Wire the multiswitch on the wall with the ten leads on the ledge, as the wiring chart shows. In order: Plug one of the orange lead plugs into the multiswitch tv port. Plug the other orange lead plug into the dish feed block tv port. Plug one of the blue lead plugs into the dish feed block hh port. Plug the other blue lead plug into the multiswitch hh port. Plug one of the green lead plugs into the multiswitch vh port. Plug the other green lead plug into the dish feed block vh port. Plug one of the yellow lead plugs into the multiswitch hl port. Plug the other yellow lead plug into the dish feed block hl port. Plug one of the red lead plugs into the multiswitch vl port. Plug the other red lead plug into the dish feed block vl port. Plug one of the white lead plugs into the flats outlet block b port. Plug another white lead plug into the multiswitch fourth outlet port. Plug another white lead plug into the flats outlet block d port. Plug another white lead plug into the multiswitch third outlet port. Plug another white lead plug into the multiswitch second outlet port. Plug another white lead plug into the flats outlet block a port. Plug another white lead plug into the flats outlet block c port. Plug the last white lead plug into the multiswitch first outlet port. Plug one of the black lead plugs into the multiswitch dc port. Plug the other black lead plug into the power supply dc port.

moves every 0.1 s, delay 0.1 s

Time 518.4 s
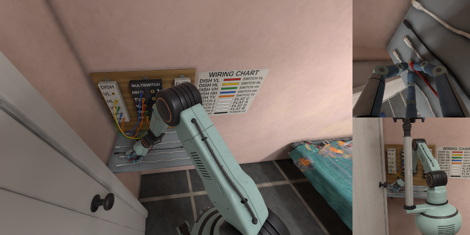C544 R433670340433572481569570520019t500482646i515509646m485509647e502550317 E475543

Rt500500501i501501500m499500500
Rt500501500
Ri500499500
hold
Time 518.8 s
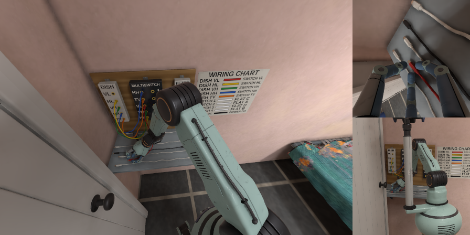C544 R433670340433572481569570520021t500482647i516510647m484509647e503550317 E475543

hold
R500500499500504500500
R500500498500509500500
R500502498500508500500
